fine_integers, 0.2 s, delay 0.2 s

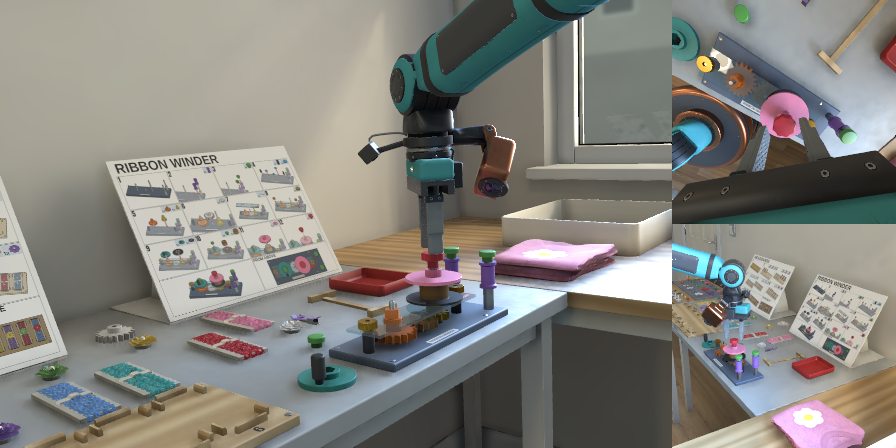R 566 -236 131, 0 1 -100, 77 -64 -1, 42. Camera -60 538 311, 72 -68 -15, -69 -72 -6
56631,-23636,13088,-28391,-13294,1,4182

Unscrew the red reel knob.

56604,-23771,11736,-28488,-13255,-50,182
